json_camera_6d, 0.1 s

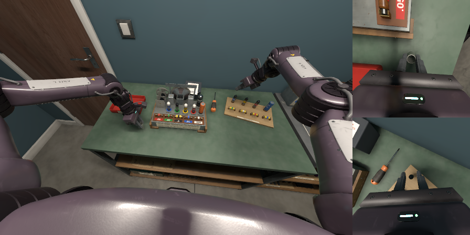R 398 -185 734, -19 19 96, 91 -33 25, 30. L -205 38 679, 21 61 77, -10 79 -60, 23. Base. Camera 606, 0 -60 -80
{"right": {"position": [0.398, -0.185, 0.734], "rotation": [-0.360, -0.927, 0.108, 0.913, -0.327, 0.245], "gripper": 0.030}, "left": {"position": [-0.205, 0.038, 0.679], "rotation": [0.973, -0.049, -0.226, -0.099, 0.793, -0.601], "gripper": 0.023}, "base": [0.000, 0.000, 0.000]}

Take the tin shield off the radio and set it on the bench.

{"right": {"position": [0.398, -0.186, 0.733], "rotation": [-0.360, -0.927, 0.107, 0.913, -0.327, 0.245], "gripper": 0.030}, "left": {"position": [-0.205, 0.040, 0.681], "rotation": [0.973, -0.049, -0.226, -0.099, 0.795, -0.598], "gripper": 0.000}, "base": [0.000, 0.000, 0.000]}
